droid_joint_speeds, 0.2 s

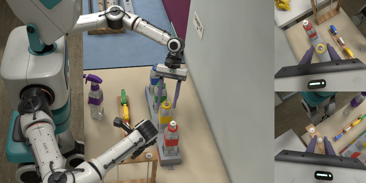R joints 97 76 -96 113 121 -95 -97, 308 -289 238, -34 34 -88, 71 71 0, 32. L joints 98 8 -108 52 135 -74 -78, 549 -29 221, -18 -44 -88, -92 38 -1, 58. Torso joints 346. Base. Camera 268 -1012 1241, 11 72 -68, 99 -13 2

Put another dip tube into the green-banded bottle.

[0.00, 0.01, 0.00, 0.01, -0.01, 0.01, -0.01, 1.00, 0.00, 0.00, 0.00, -0.01, 0.00, 0.00, 0.00, 0.55, 0.000, 0.000, 0.000, 0.00]
